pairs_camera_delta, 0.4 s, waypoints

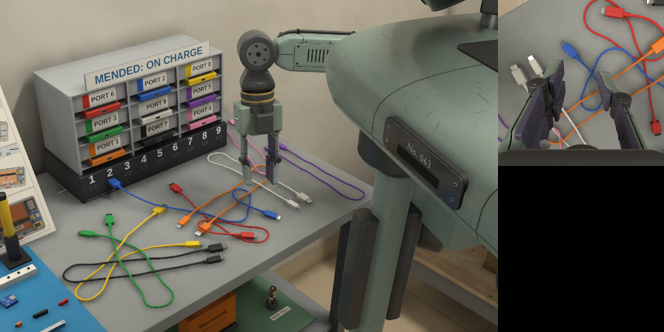R 21 16 1220, 3 93 37, -96 13 -26, 38. Base. Camera 737, 2 -85 -52

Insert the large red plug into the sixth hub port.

position x=-38 y=-19 z=+5 rotation rx=-1.0 ry=+35.3 rz=+21.6 grip=+8 | base forward=+0 left=+0 turn_left=+0.0
